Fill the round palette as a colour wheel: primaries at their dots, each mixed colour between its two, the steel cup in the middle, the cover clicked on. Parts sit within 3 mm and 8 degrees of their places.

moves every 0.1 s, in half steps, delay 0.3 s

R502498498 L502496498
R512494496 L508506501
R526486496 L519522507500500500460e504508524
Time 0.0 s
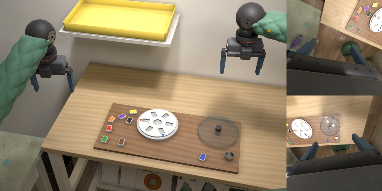C542 R575695496500600500600500494110e683658432 L416694476500600500600500494110e378682363

R546474495 L535544517500502500460e505512532
R566466493 L549566527500502500460e507506533
R582458493 L560582533500502500460e512494537
R590452492 L567592536502502500461e515490542
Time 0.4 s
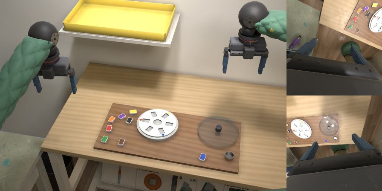C542 R579693496500600500600500493110e686658430 L420700478500600500600500493093e378684366

R586454492 L569596537502502500500e518488548
R574460492 L569598539e523484555
R556470493 L569600539500502500500
R536480496 L569596539502504500500
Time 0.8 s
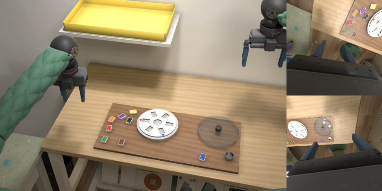C542 R596684495500600500600500494110e697657423 L433718486500600500600500492033e380683372

R520488497 L567600538e531490568
L560602535502502500500e534490570
L551600528500502500500e527510565
L533588517e512542551
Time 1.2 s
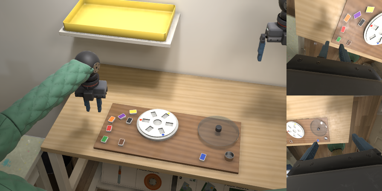C542 R604680495500600500600500494110e702657419 L446740494499600500600500490033e385681383

L517570507502502498500e504552536
L506546501e502540524
L502518498502502500500e503520516
L504504497
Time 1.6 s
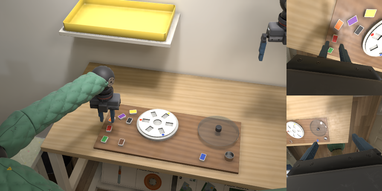C542 R605680494500600500600500494110e702657419 L454760499500600499599500489033e387687392

hold
hold
L500496498
hold
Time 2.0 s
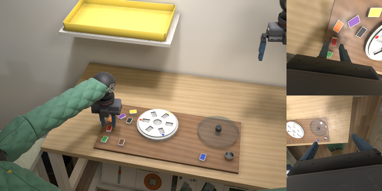C542 R605680494500600500600500494110e702657419 L454762499500600500599500488033e387690393

R501496496
R503494495 L501492496
R503494495
hold
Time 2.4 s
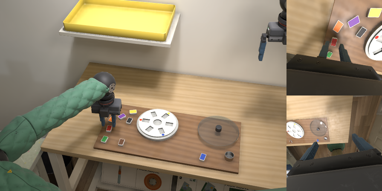C542 R605680494500600500600500494110e702657419 L454762499500600500599500488033e387690393

hold
L500514498e504514514
L500528498e500532514
L498532498
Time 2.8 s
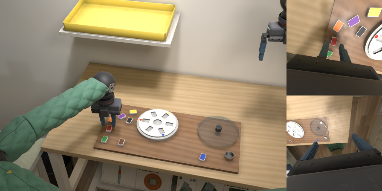C542 R605679494500600500600500494110e702657419 L454762499500600500599500488033e387690392

L500518500
L502506498
hold
hold
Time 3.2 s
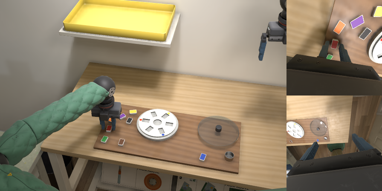C542 R605679494500600500600500494110e702657419 L453768499500600500599500488033e386694393

L502496500500500500484
L502498500
hold
hold
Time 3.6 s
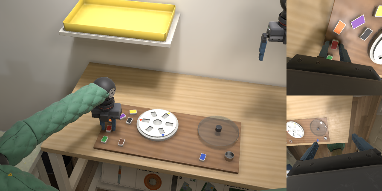C542 R605679494500600500600500494110e702657419 L454768499500600500599500488033e386695393

hold
hold
hold
L502498498
L504498497
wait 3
L502490498
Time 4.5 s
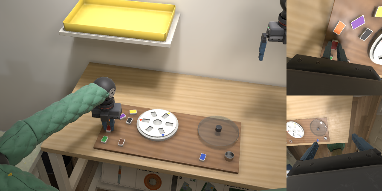C542 R605679494500600500600500494110e702657419 L454768499500600500599500488019e386695393

L504478499500502500500
L510460500500518500500
L518452501500536500500
L533454505500552500500e521480531
L548460508500564500500e526476538
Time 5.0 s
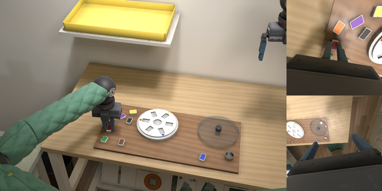C542 R605680494500600500600500494110e702657419 L454766499500600500599500486019e386694393

L558474511500566500500e532480547
L562484510500568500500e532486549
L564492510500568500500e535488551
L562494510500568500500e537490553
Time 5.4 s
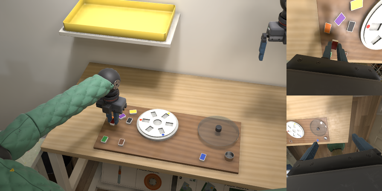C542 R605679494500600500600500494110e702657419 L462758501500600500586500449019e390690398

L565498512500568500500e537492553
L563498512502568500500e539494552
L565498512502568500500e539494550
L565502512500568500500e541502554
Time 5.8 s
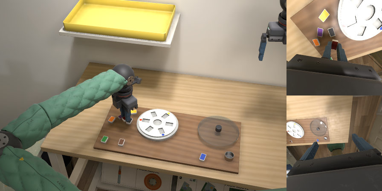C542 R605680494500600500600500494110e702657419 L475757504500600500552500415019e396687407

L554508509500564500500e536504547
L541514505500558500500e528508538
L525512502500542500500e518508525
L510510498500524500500
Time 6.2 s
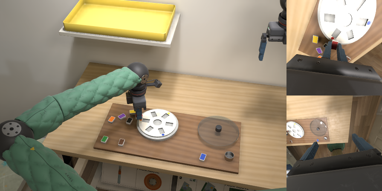C542 R605679494500600500600500494110e702657419 L486757506500600500511500401019e401686413

L502504498502510500500
hold
L502496498500500500500
hold
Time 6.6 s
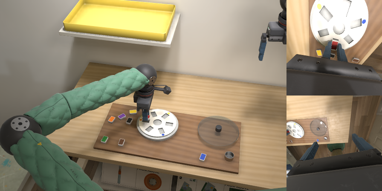C542 R605680494500600500600500494110e702657419 L492761507500600500479500402019e404688417

L502498498
L500504498
L499508496
L499510496
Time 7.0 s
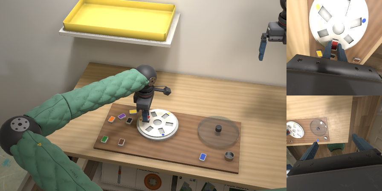C542 R605680494500600500600500494110e702657419 L492761507500600500478500402019e404688417

L502510498500502500500
L502510498
L502506498
L502502498
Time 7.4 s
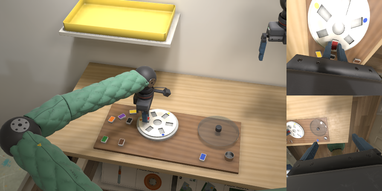C542 R605680494500600500600500494110e702657419 L491763507500600500478500402019e404689418

hold
hold
hold
L502500498500500500515
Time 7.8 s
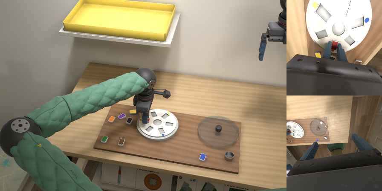C542 R605679494500600500600500494110e702657419 L491765507500600500477500403019e404689418

hold
hold
hold
hold
hold
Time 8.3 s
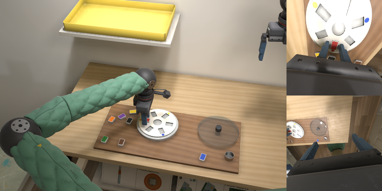C542 R605680494500600500600500494110e702657419 L491765507500600500477500403034e404689418

L498480502
L491466509500496500500
L471462533500484500500e512488510
L450474557500472500500e517492518
L442488566500462500500e518502521
L449506559500458500500e518510523
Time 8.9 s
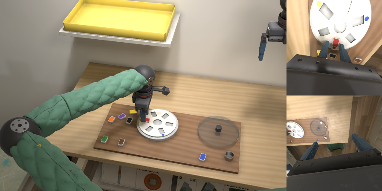C542 R605680494500600500600500494110e702657419 L489760510500600500482500402034e404688417

L466516540500466500500
L486518516500480502500
L498510500502490502500
hold
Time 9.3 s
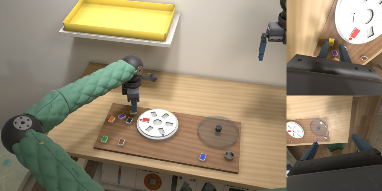C542 R605680494500600500600500494110e702657419 L478761522501600499508499400034e405688419

hold
L502496500
hold
hold
